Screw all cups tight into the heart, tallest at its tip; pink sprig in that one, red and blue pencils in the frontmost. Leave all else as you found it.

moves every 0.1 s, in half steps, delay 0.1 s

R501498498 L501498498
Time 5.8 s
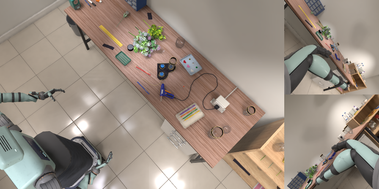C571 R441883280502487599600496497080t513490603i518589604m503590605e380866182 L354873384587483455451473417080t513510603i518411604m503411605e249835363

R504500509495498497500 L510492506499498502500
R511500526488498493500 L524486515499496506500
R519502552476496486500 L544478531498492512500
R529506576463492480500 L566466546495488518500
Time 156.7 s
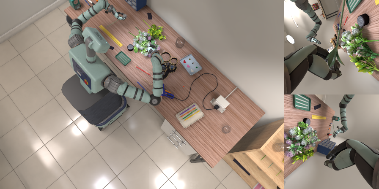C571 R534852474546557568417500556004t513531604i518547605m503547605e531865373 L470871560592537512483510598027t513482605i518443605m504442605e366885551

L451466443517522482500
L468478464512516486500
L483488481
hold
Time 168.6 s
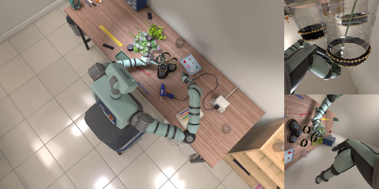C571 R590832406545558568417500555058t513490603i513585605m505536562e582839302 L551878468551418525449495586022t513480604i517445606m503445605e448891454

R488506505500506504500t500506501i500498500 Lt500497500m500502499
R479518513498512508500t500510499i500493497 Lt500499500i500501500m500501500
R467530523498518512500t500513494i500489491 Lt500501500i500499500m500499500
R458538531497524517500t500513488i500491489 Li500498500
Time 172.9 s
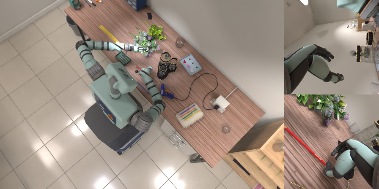C571 R525923454500600500555500584012t514522591i514557592m505536563e542884365 L513872484587537532451566557050t513492605i518430606m503429606e394851475

R498528499
R496532500
R497526498
R499518497
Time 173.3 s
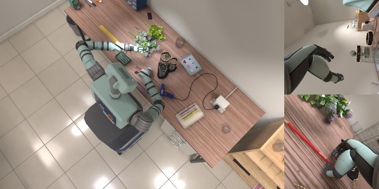C571 R524929454500600500555500584012t514522591i514557592m505536563e541884365 L513872484587537532450566557050t513492605i518430606m503429606e394851475

R501512498
R501506498
hold
hold
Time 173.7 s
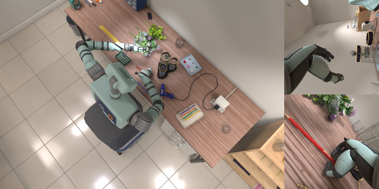C571 R524932454500600500555500584012t514522591i514556591m505536563e540885365 L513872484587537532451566557050t513492605i518430606m503429606e394851475

Rt501505500i501496501
hold
Ri500495500
Ri500495500
Ri500495500
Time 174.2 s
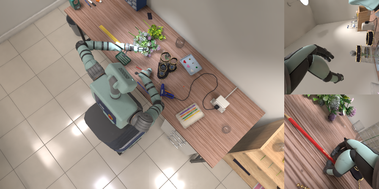C571 R524932454500600500555500584006t515526591i515553591m505536563e540885365 L513872484587537532451566557050t513492605i518430606m503429606e394851475

Rt500501500
Rt500502500i501496501
Rt500503500i501496501
Rt500504500i500496500
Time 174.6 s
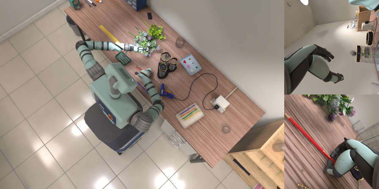C571 R524932454500600500555500584002t515528590i516548591m505536562e540885365 L513872484587537532451566557050t513492605i518430606m503429606e394851475

R499500497t500499500i499500500
Rt500501499i500499499m500500499
Rt501503498i501497498m500500497
hold
Rm500500497
Rt500503499m500500497
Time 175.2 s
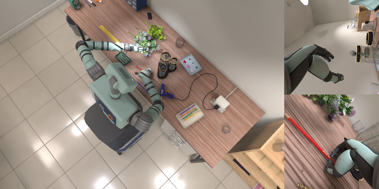C571 R524933454500600500555500584000t515529590i516546591m505536560e540885365 L513872484587537532451566557050t513492605i518430606m503429606e394851475

hold
Rm500500497
R499496497
R499494497
R499488497i500497499m500501498
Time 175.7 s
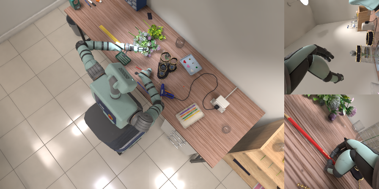C571 R524932454500600500555500584000t515530590i516545591m505536556e540885365 L513872484587537532451566557050t513492605i518430606m503429606e394851475

R499482497e507494504
R499466497e509492505
R499440497e506490506
R504416497501496494500e512486507
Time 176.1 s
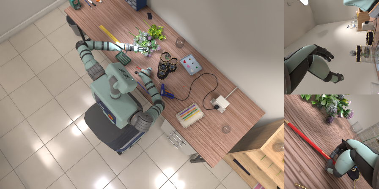C571 R524927454500600500555500584000t515530590i516545591m505537554e541884366 L513872484587537532451566557050t513492605i518430606m503429606e394851475

R508402498505484482500e524480506
R514406499509472471500e537474504
R520422497512464461500e549466498
R523432496514460458500
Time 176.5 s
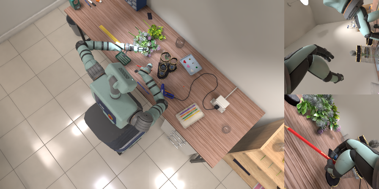C571 R527907455516598507541487591000t515530590i516545591m505537554e547880366 L513872484587537532451566557050t513492605i518430606m503429606e394851475

R523436496515458456500
R523438496514458455500
R523436495514458455500
R525438496514458458500e563432480
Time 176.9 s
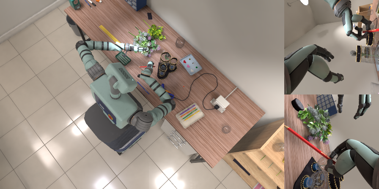C571 R533893455543586527502469595000t515530590i516545591m505537554e559871364 L513872484587537532451566557050t513492605i518430606m503429606e394851475

R525438496514458458500
R527438497513458457500
R527438497513458457500
R528438495515458456500
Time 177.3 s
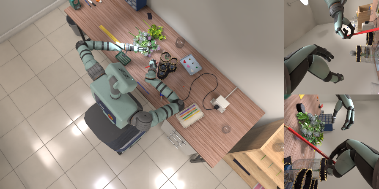C571 R539879456556565552461465586000t515530590i516545591m505537554e572856359 L513872484587537532451566557050t513492605i518430606m503429606e394851475

R528438495515458456500e539422462
R530438496514458458500
R530438496514456458500
R530440496514456458500
